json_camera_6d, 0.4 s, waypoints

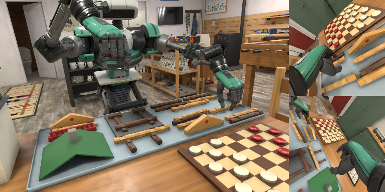R -82 -84 529, 6 95 32, 85 12 -51, 42, tips 15 8 125, 15 86 126, 6 44 74, -10 40 66, -22 39 59. L 317 39 719, 7 95 31, -41 -25 87, 12, tips 15 -28 124, 16 -66 125, 6 -44 74, -10 -40 66, -21 -39 59. Base. Camera 340, -6 -95 -32
{"right": {"position": [-0.082, -0.084, 0.529], "rotation": [0.519, -0.305, 0.799, 0.853, 0.116, -0.509], "gripper": 0.042, "thumb": [0.015, 0.008, 0.125], "index": [0.015, 0.086, 0.126], "middle": [0.006, 0.044, 0.074], "ring": [-0.010, 0.040, 0.066], "little": [-0.022, 0.039, 0.059]}, "left": {"position": [0.317, 0.039, 0.719], "rotation": [-0.907, 0.194, -0.374, -0.415, -0.254, 0.874], "gripper": 0.012, "thumb": [0.015, -0.028, 0.124], "index": [0.016, -0.066, 0.125], "middle": [0.006, -0.044, 0.074], "ring": [-0.010, -0.040, 0.066], "little": [-0.021, -0.039, 0.059]}, "base": [0.000, 0.000, 0.000]}

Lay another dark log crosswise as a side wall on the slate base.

{"right": {"position": [-0.082, -0.085, 0.529], "rotation": [0.519, -0.304, 0.799, 0.852, 0.116, -0.510], "gripper": 0.042, "thumb": [0.015, 0.008, 0.125], "index": [0.014, 0.086, 0.126], "middle": [0.006, 0.044, 0.074], "ring": [-0.010, 0.040, 0.065], "little": [-0.021, 0.039, 0.059]}, "left": {"position": [0.193, 0.016, 0.810], "rotation": [-0.911, 0.184, -0.368, -0.407, -0.267, 0.873], "gripper": 0.012, "thumb": [0.015, -0.028, 0.124], "index": [0.016, -0.066, 0.125], "middle": [0.006, -0.044, 0.074], "ring": [-0.010, -0.040, 0.066], "little": [-0.020, -0.040, 0.058]}, "base": [0.000, 0.000, 0.000]}
